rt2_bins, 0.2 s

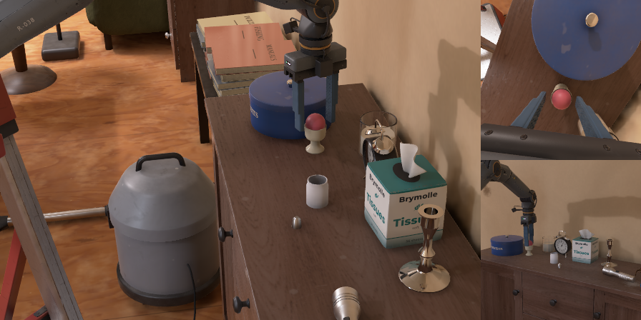R 463 644 76, 1 0 -100, 45 89 0, 68. Camera 1292 -695 903, -53 68 -51, 80 60 -4

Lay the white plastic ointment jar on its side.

0 130 125 145 126 125 128 120
